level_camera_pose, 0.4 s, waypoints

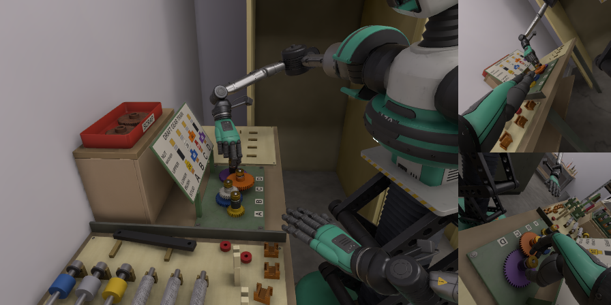R -4 470 832, -1 100 0, 28 0 -96, 31, tips 15 24 125, 24 70 126, 6 69 125, -10 40 66, -21 39 59. L 178 497 445, -23 88 41, 46 47 -75, 30, tips 55 -104 74, 27 -144 97, 4 -153 102, -17 -145 98, -40 -122 85. Base. Camera 547, -2 47 88, 100 3 0
R499617458499600500528500404031t500500500i500500500m500500500r500500500l500500500 L544624361477588541546547425030t500500500i500500500m500500500r500500500l500500500 B500500500

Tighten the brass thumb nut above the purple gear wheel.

R499617458500600500596500470020t500506500i500494500m500495500 L544624361477588541546547425029t500500499i501501500m500501500 B500499500
